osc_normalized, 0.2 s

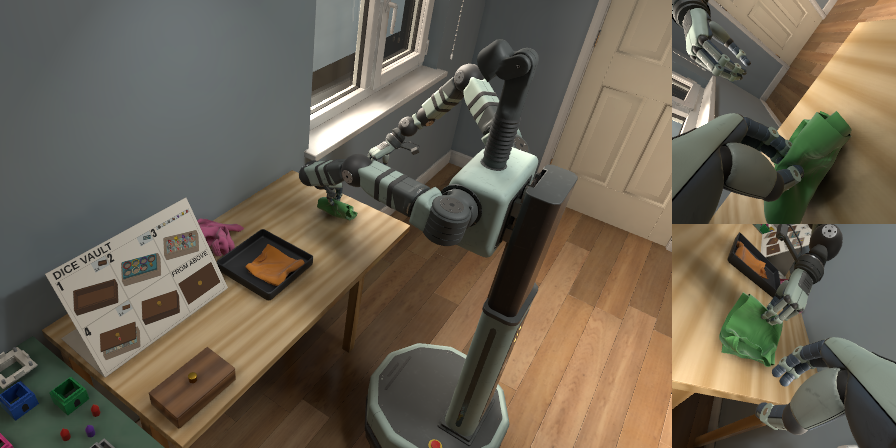R 520 -230 123, 6 14 -99, 51 84 15, 29, tips 12 18 104, 20 60 105, 5 60 105, -8 34 56. L 564 -38 71, 0 -5 -100, 8 100 -5, 2, tips 14 -33 102, 19 -47 104, 5 -47 103, -8 -36 47. Base. Camera -263 1276 1194, 41 -67 -62, -82 -57 8

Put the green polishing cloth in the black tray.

[0.000, 0.000, 0.000, 0.000, 0.000, 0.000, 0.26, 0.000, 0.000, 0.000, 0.000, 0.000, 0.000, 0.000, 0.000, 0.000, 0.000, 0.000, 0.000, 0.004, 0.019, 0.104, 0.000, 0.000, 0.042, 1.00, -0.003, -0.006, 0.004, 0.000, 0.000, 0.000, 0.000, 0.000, 0.000, 0.000, 0.000, 0.000, 0.000, 0.000, 0.000]
